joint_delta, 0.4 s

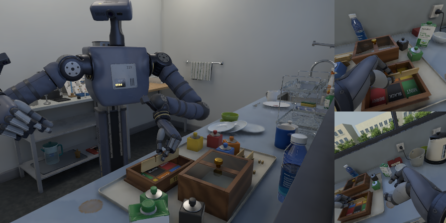R joints -3 61 25 107 98 -61 35, 500 -372 247, 17 80 -57, 98 -20 1, 18, tips 15 24 124, 15 70 125, 6 44 75, -10 40 66, -21 39 60. L joints 44 20 -66 114 9 -86 104, 512 -37 78, 20 -49 -85, -94 -35 -1, 0, tips 15 -39 124, 16 -53 126, 6 -45 63, -10 -42 56, -22 -42 51. Torso joints 664. Base. Camera 1123 -412 431, -81 53 -26, 54 84 0

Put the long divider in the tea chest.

R500500500500500500500501t500500500i499500500m500500500r500500500l500499500 L501495494492497492494500t501490497i502510496m500500500r500500500l501500500 B500500500
